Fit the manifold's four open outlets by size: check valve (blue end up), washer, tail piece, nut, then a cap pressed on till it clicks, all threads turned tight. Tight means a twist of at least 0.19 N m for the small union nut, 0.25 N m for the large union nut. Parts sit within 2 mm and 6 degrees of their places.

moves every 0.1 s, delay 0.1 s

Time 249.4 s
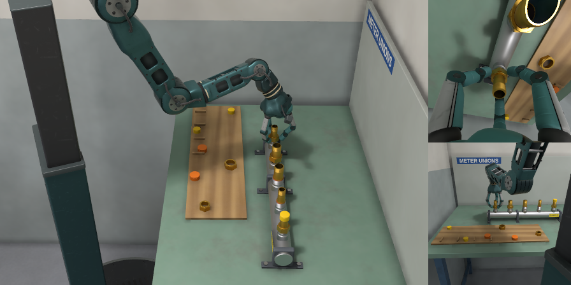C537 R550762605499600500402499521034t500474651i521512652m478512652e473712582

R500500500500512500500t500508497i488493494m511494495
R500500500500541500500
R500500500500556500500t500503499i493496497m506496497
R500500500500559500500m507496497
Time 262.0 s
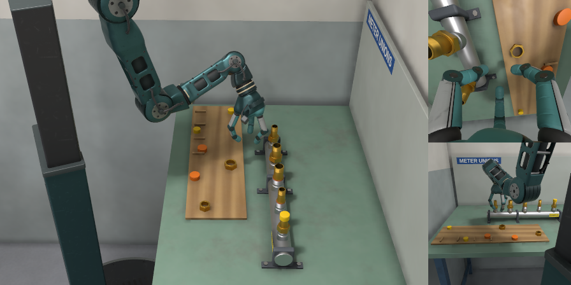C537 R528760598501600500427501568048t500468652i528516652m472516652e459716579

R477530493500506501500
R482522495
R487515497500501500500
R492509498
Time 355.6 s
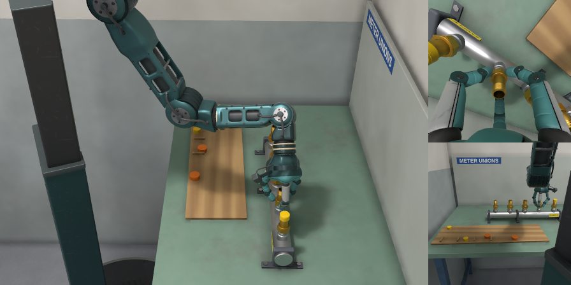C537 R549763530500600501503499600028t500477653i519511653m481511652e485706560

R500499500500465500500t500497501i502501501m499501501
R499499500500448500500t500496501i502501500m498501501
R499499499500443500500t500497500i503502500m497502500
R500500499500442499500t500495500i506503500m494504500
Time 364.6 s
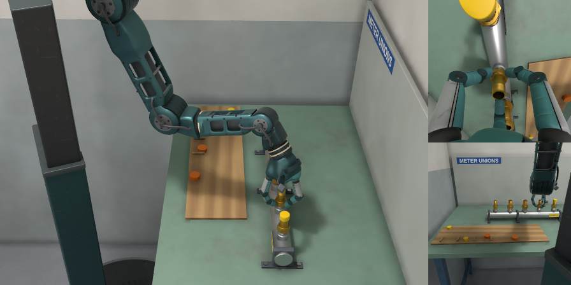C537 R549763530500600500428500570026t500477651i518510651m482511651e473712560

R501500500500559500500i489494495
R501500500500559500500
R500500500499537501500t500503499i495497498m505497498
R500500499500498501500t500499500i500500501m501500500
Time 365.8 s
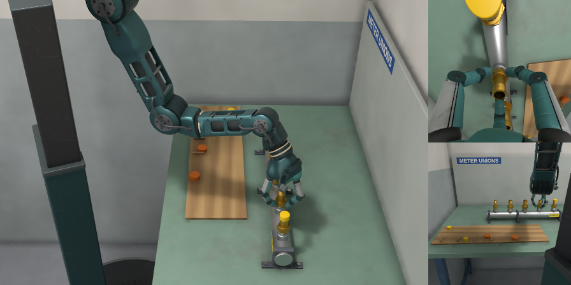C537 R549763530499600500421499561030t500475651i519511652m481511652e473712560

R500500500500550500500
R500500500500558500500
R500499500500559500500
R500499500500559501500
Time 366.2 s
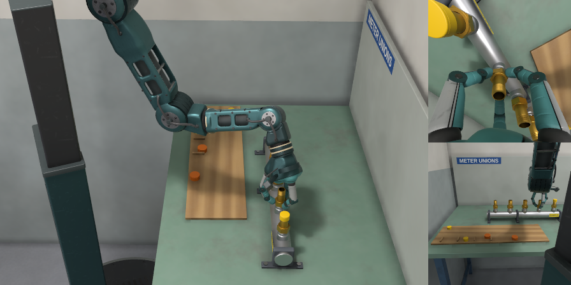C537 R549763530500600501462499592026t500477651i518510652m482510651e478710561

R500499500499537501500t500503499i495497498m505497498
R500499499499498500500t500501500i499500500m501500500
R500499500500465500500t500499500i501500500m499500500
R499499500500448500500t500498500i501500500m498501500
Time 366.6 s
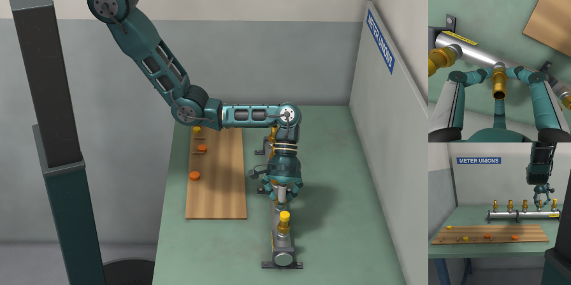C537 R549763530500600500508500600027t500477651i519511652m482511651e486706560

R499500500500443500500t500497500i501501500m498501500
R500500500500442499500t500497500i502501500m498501500
R501500499500451499500t500501501i496498499m504498499
R501500499500467499500t500506499i490494496m509495497
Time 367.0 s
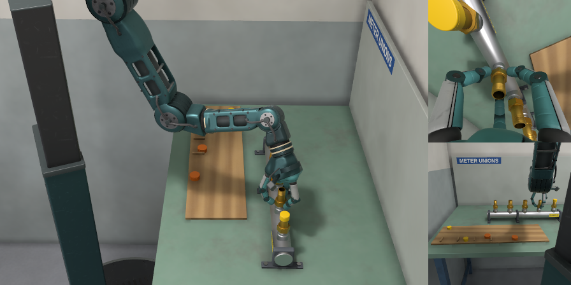C537 R549763530499600500436499577033t500473651i521512652m479512652e475711560

R500500500500483500500t500509497i487492494m512493495
hold
R500500499500499500500t500505498
hold
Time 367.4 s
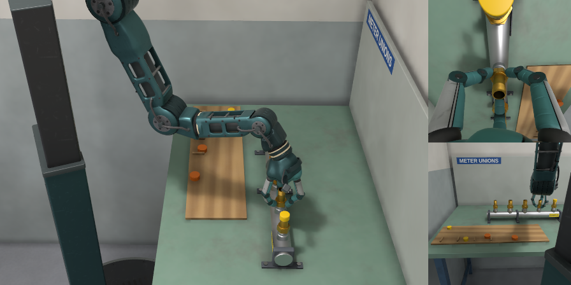C537 R549763530500600500415500553026t500478651i518510652m482510651e472712559

hold
R500500500500514500500t500510496i483490491m515491492
R500500500500528500500t500513494i480488488m519489489
R501500500500534500500
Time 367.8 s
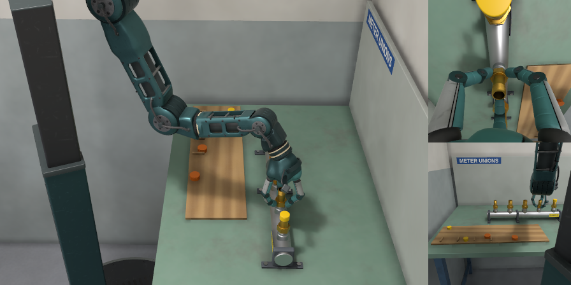C537 R549763530500600500419500558025t500478651i518510651m483510651e472712560

R501500500500535500500t500513494i480488488m519489489
R500499500500536500500
R500499500499535500500
R500500500500489500500
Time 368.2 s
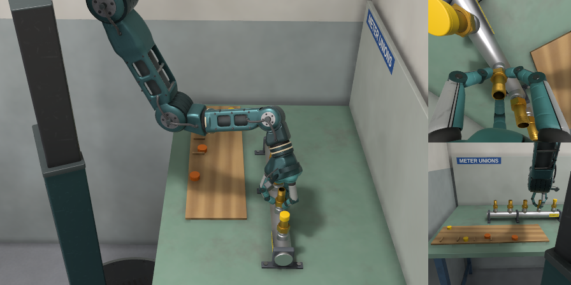C537 R549763530500600501456500590025t500478651i517510651m483510651e477710561

hold
R500500499
R500500499500499500500
hold
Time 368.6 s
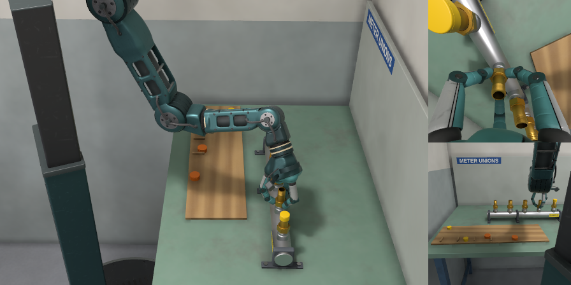C537 R549763530500600501448499585024t500478651i517510651m483510651e476711561

Rt500508497i489493495m511494495
Rt500501500i499499500m501499500
Rt500499500i501500500m499500500
Rt500498500i501501500m499501500
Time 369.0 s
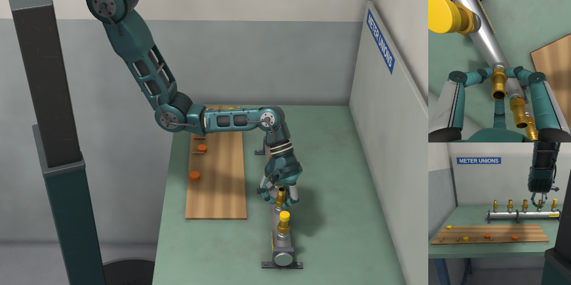C537 R549763530500600501448499585025t500477651i518510652m482510651e476711561

Ri501501499m499501499
Rt500498499i501501499
Rt500499500
Rt500501500m499500500
Rt500501500
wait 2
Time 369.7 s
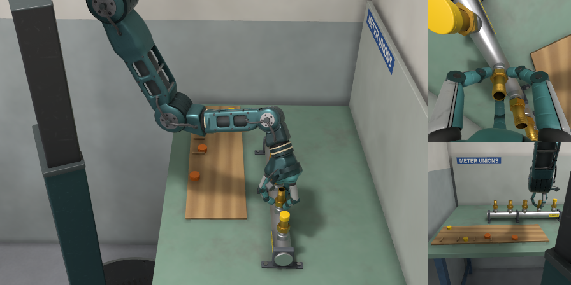C537 R549763530500600501447499585030t500476651i520512651m480512651e476711560

R500493500t500498501i504502501m497502501
R500486500499500500500t500497501m496502501
R501475500t500497501i504502501
R499467501t500497501m497502501
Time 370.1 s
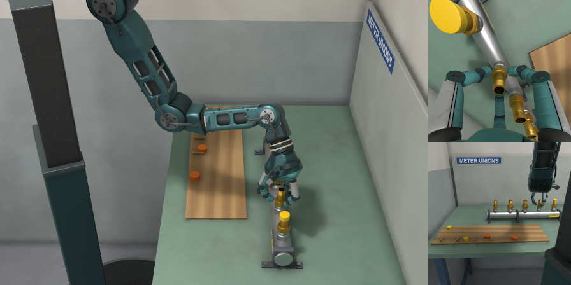C537 R549759530500600500447500585036t500474651i523513652m477513652e476711561

R495459505500501500500i502501501
R489457510
R478465519500502501500
R467478527500503501500
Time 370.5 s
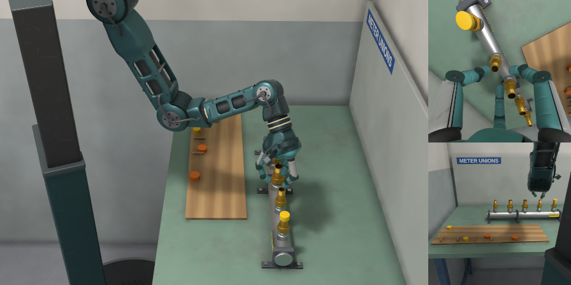C537 R546742532501600499448501585041t500471652i525514653m475514652e477710561

R461492533500504501500
R459502534501504500500
R459511534501504501500
R460516533500504501500
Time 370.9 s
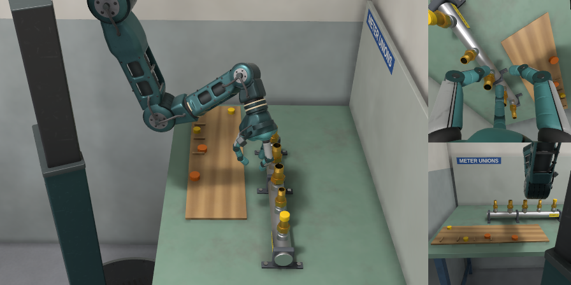C537 R530740545501600500453501588041t500471652i525514653m475515652e467715566

R462520532500504501500
R463522531501504500500
R464524530501505500500
R464526530500505501500
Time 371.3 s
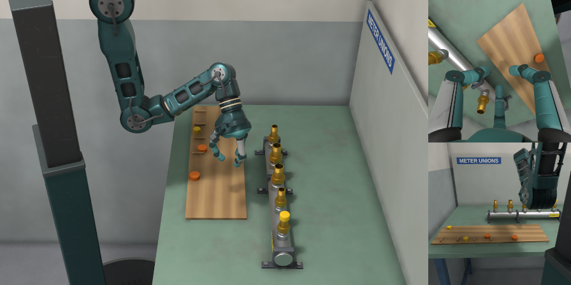C537 R514748559501600500458501591041t500471652i525514653m475515652e449718570

R465528529500504501500
R466529528501503501500
R467530527501503500500
R469531526501504500500
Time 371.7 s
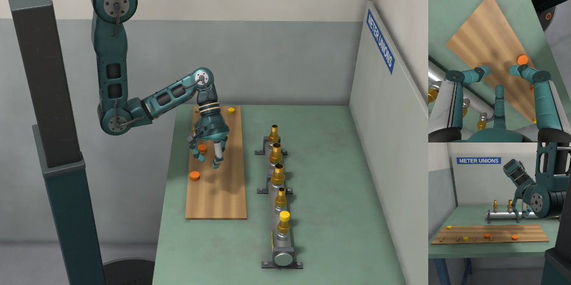C537 R500760571500600499463501593041t500471652i525514653m475515652e434718567

R473530522
R479527518501502501500
R487522512
R492518507
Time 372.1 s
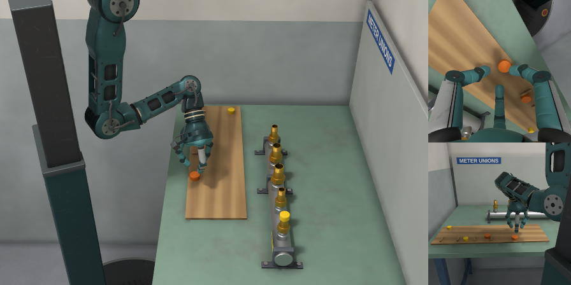C537 R489772579500600500467500594041t500471652i525514653m475515652e428717561

R497512503
R499507502500500500500
hold
hold
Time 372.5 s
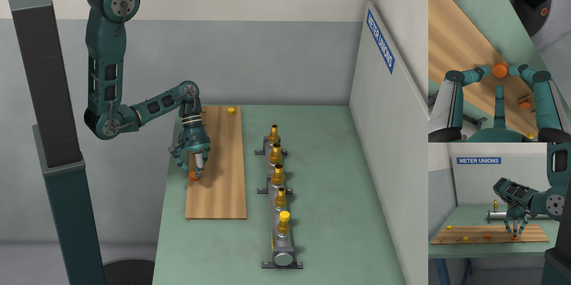C537 R488776581500600500467500594041t500471652i525514653m475515652e428717560

hold
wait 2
R500504500
R500508500
R500512500
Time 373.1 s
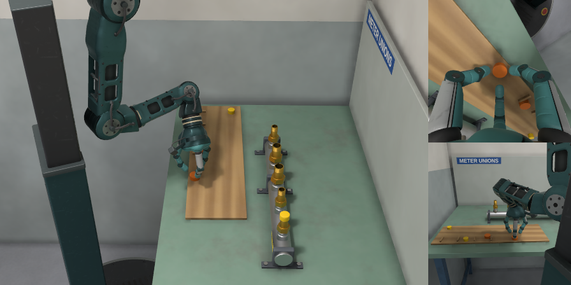C537 R488777581500600500467500594041t500471652i525514653m475515652e428717560

R499513500
R500512500
R500508500
R500504500
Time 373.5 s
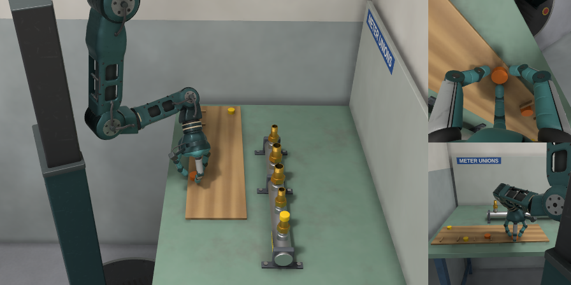C537 R488782581500600500467500594041t500471652i525514653m475515652e428717560

hold
hold
R500500500t500502500i497498500m502499500
Rt500504500i495497500m504498500
Rt500504500m504498500
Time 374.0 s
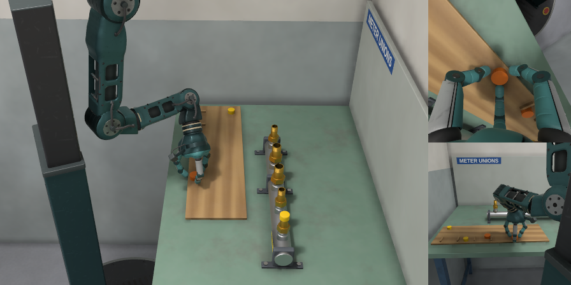C537 R488783581500600500467500594039t500472652i524514653m476514652e428717560

Rt500504500i495497500m504498500
Rt500504500i495497500m504498500
Rt500504500i495497500m504498500
Rt500504499i494496497m506497498
Rt500512494i483490490m517490491
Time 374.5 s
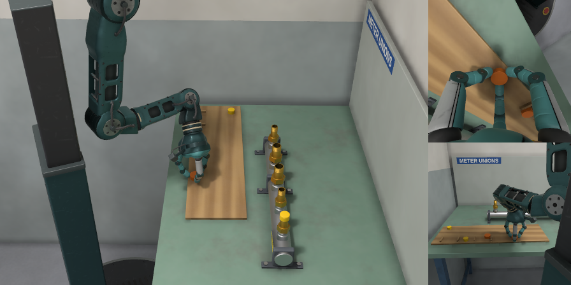C537 R488783581500600500467500594030t500477653i519511653m479512653e428717560

Rt500520489i473485482m526485483
Rt500522488i472484481m528484481
hold
hold
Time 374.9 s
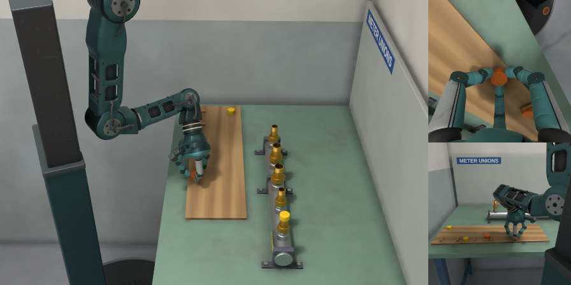C537 R488783581500600500467500594025t500478651i517510652m481511652e428717560

R500494500m527484483
R503488499
R512483495500498500500
R523479490500497500500
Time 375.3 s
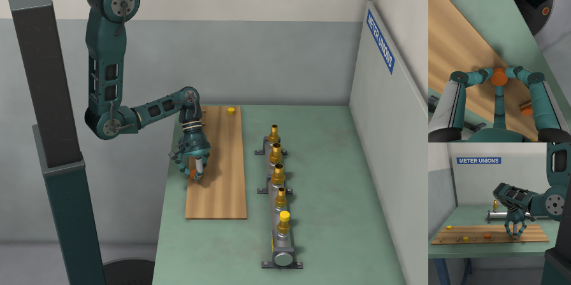C537 R488780580500600500467500594025t500479651i517510652m481511652e428717560

R533475486500496500500
R539472484500495500500
R541470483500493500500
R542470482499492499500
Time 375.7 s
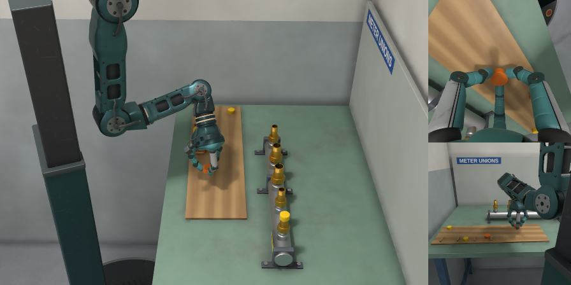C537 R500771575499600500461499592025t500479651i517510652m481511652e433718566

R543470482499492499500
R543471482500492500500
R543471482500492500500
R543473481499492500500
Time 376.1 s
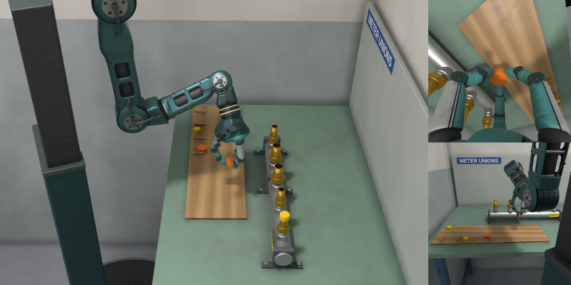C537 R516760569500600500453500588025t500479651i517510652m481511652e448718570

R544475481499493500500
R544478481500494500500
R540483483500495499500
R535489485500496499500
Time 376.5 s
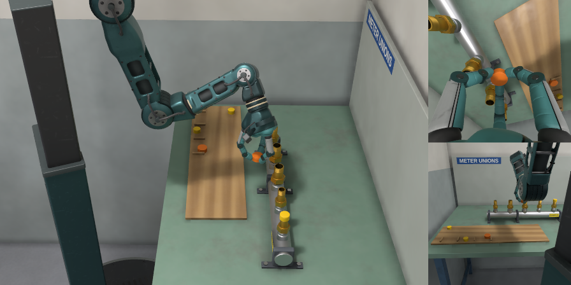C537 R537748560499600500442499582025t500479651i517510652m481511652e466715571

R526496489
R519501492
R510504496
R505504498
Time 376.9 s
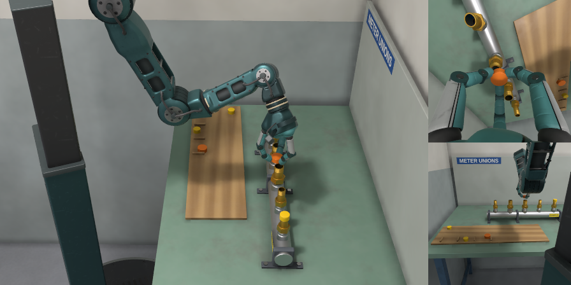C537 R548745555499600500439499580025t500479651i517510652m481511652e476711569

hold
hold
hold
hold
hold
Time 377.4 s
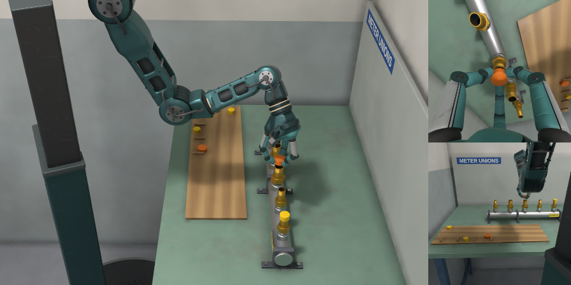C537 R550746555500600500440500580025t500479651i517510652m481511652e477711569

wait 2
R499503500
R499507500
R499509500
R499508500
R500507500
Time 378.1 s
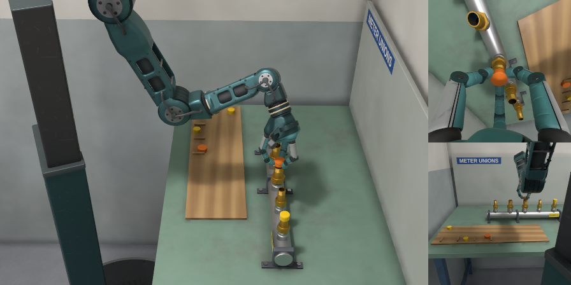C537 R549748555500600500440500580025t500479651i517510652m481511652e476711569

R500505500
hold
R500501500
hold
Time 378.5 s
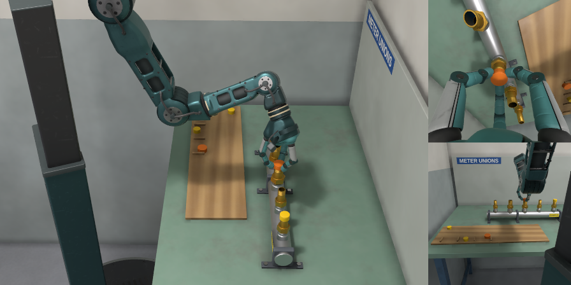C537 R549751555500600500440500580025t500479651i517510652m481511652e475712569

hold
R500503500
R500506500
R500509500
R500510500
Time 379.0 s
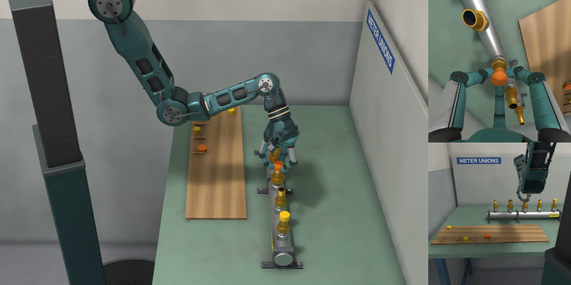C537 R549752555500600500440500580025t500479651i517510652m481511652e475712569

R499510500
R499512500
R500512500
hold
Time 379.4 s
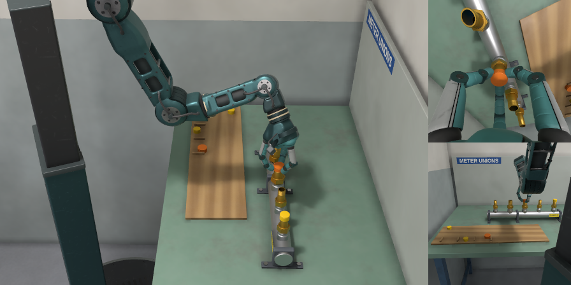C537 R549753554501600500440501580025t500479651i517510651m481511651e475712569

hold
R500506500
R500502500t500516492i478487487m521488488
R500501500t500506498i492495497m508495497
Rt500499500i500500501m500500501
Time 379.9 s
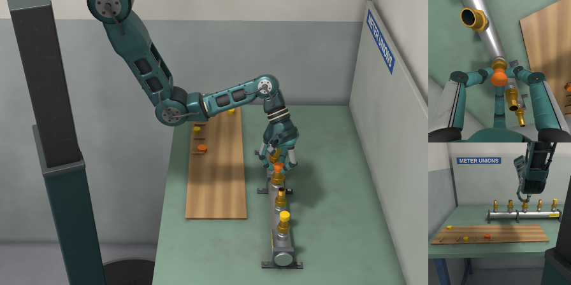C537 R549753554500600500440500580025t500479651i517510651m481511651e475712569

Rt500499500i501500500m499500500
Rt500499499i501500499m499501499
Rt500498499i501501499m499501499
Rt500498500i502501500m498501500
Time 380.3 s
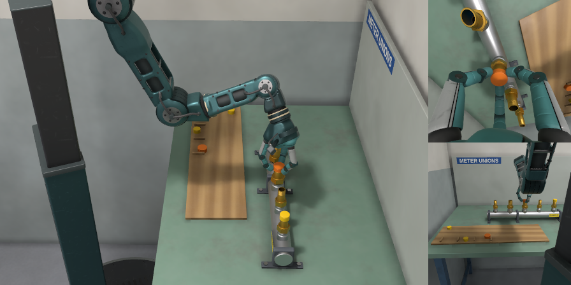C537 R549753555500600500440500580030t500476651i519511652m479512652e475712569

Ri502501500
hold
Ri503502500m499501500
Rt500498501m498501501
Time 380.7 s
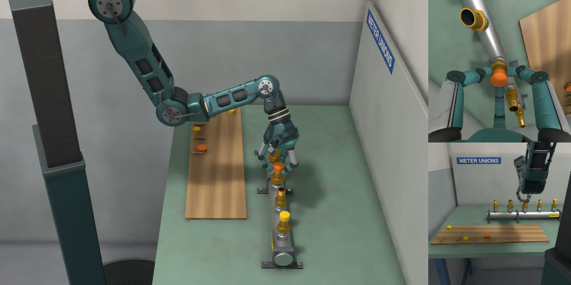C537 R549753554500600500440500580034t500474651i521512652m478513652e475712569

hold
Rt500498501i502501501
R500499500
R500494500
R500487501
